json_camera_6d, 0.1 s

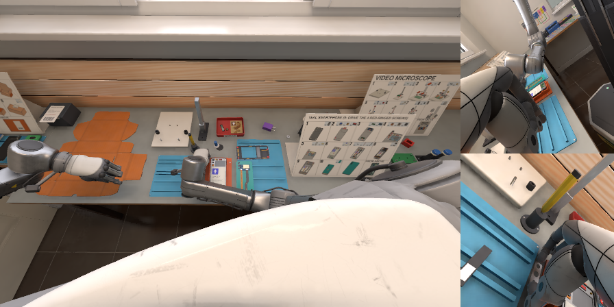R -131 55 826, 8 48 87, -1 -87 48, 21, tips 15 24 122, 17 77 123, 7 47 80, -11 43 71. L -407 101 614, 31 48 82, -95 15 27, 0, tips 23 -48 87, 19 -51 134, 6 -47 80, -11 -44 71. Base. Head -18 60. Camera 744, 0 -50 -87
{"right": {"position": [-0.131, 0.055, 0.826], "rotation": [-0.996, 0.050, 0.067, -0.011, -0.875, 0.484], "gripper": 0.021, "thumb": [0.015, 0.024, 0.122], "index": [0.017, 0.077, 0.123], "middle": [0.007, 0.047, 0.080], "ring": [-0.011, 0.043, 0.071]}, "left": {"position": [-0.407, 0.101, 0.614], "rotation": [-0.010, 0.867, -0.497, -0.950, 0.146, 0.274], "gripper": 0.000, "thumb": [0.023, -0.048, 0.087], "index": [0.019, -0.051, 0.134], "middle": [0.006, -0.047, 0.080], "ring": [-0.011, -0.044, 0.071]}, "base": [0.000, 0.000, 0.000], "head": [-0.315, 1.046]}

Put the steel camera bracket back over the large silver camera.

{"right": {"position": [-0.131, 0.056, 0.827], "rotation": [-0.996, 0.049, 0.069, -0.010, -0.875, 0.485], "gripper": 0.016, "thumb": [0.016, 0.028, 0.122], "index": [0.018, 0.072, 0.123], "middle": [0.007, 0.047, 0.080], "ring": [-0.011, 0.043, 0.071]}, "left": {"position": [-0.407, 0.101, 0.614], "rotation": [-0.010, 0.867, -0.497, -0.950, 0.146, 0.274], "gripper": 0.000, "thumb": [0.023, -0.048, 0.087], "index": [0.019, -0.052, 0.134], "middle": [0.006, -0.047, 0.080], "ring": [-0.011, -0.044, 0.071]}, "base": [0.000, 0.000, 0.000], "head": [-0.313, 1.046]}
